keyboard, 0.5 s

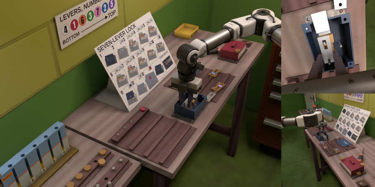R 151 845 1085, 1 100 -1, 84 -1 -54, 25. Base. Camera 882, -2 59 81, 100 4 0

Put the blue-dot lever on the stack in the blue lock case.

> d1 r20 w2 z15
